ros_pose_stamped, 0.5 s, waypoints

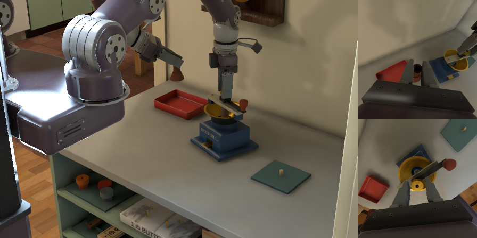R 583 -145 183, 0 0 -100, -67 -74 0, 40. L 631 72 206, 61 -57 -54, -68 -73 0, 22. Base. Camera -704 -1054 896, 68 57 -46, 64 -77 -2
right_pose: {position: {x: 0.5832, y: -0.1453, z: 0.1826}, orientation: {x: 0.934, y: -0.358, z: 0.001, w: 0.000}}
right_gripper: {position: 0.0402}
left_pose: {position: {x: 0.6315, y: 0.0725, z: 0.2063}, orientation: {x: 0.817, y: -0.323, z: 0.445, w: 0.174}}
left_gripper: {position: 0.0219}
base: {forward: 0.0000, left: 0.0000, turn_left: 0.000}

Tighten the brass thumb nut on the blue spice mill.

right_pose: {position: {x: 0.5830, y: -0.1453, z: 0.1826}, orientation: {x: 0.929, y: -0.370, z: 0.001, w: 0.001}}
right_gripper: {position: 0.0003}
left_pose: {position: {x: 0.6315, y: 0.0725, z: 0.2068}, orientation: {x: 0.817, y: -0.323, z: 0.445, w: 0.175}}
left_gripper: {position: 0.0011}
base: {forward: 0.0000, left: 0.0002, turn_left: 0.000}
